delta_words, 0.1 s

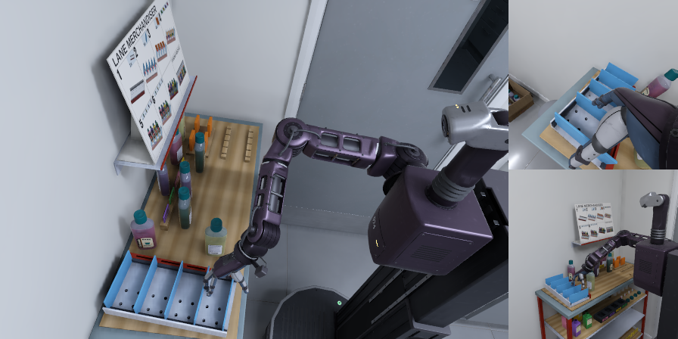R 25 822 325, 13 93 -34, -99 14 -1, 81, tips 13 -11 103, 20 86 105, 5 90 105, -8 34 56, -18 32 51. Base. Camera 954, 9 73 68, 99 -12 0

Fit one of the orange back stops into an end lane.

R right 3 up 1 near 2 tipaway 0t500501500i500503498m500500500r500500501l500501499 B511494514
